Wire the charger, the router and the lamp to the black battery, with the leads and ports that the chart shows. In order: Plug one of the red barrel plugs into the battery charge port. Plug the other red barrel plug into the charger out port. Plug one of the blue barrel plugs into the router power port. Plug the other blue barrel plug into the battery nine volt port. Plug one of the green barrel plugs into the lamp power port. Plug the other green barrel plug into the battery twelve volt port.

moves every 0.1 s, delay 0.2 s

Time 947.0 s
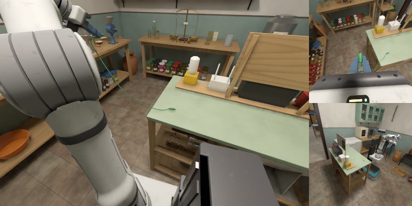C539 R436527396539567563585500447012e466515287 E425540

B528498468
B531498464
B533498462
B536498460
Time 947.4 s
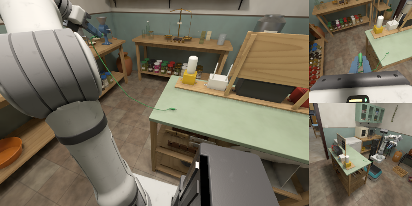C539 R436526396539567563585500447012e466515287 E425540

B538497457
B541497455
R501500500 B543496453
B545496452
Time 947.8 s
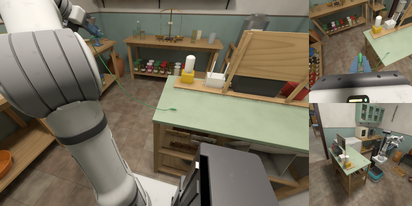C539 R436526396539567563585501447012e466515288 E425540

B546496451
B548495451
B550494450
B552494450
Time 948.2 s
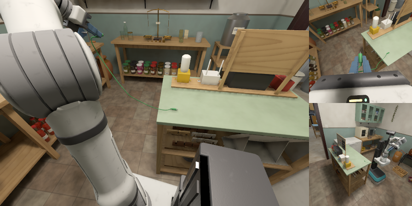C539 R437526396539567563585501447012e466515287 E425540

B553494451
B554493450
B556493449
B557492449
